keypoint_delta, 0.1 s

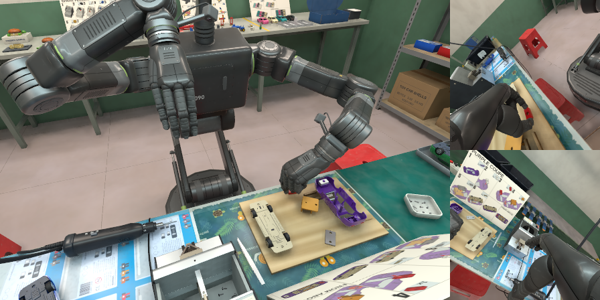R -88 260 452, 0 100 0, 29 0 -96, 96, tips 15 -12 123, 21 106 124, 4 106 125, -13 107 122, -28 104 102. L 180 525 490, 0 100 0, 98 0 17, 10, tips 15 -29 125, 15 -66 126, 7 -44 66, -10 -41 59, -21 -41 54. Base. Camera 1312, -1 61 79, 100 2 0

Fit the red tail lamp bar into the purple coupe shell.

R500500501 L514467488490500498510500501t501491498i501510498m500500500r500500500l501500500 B500500500
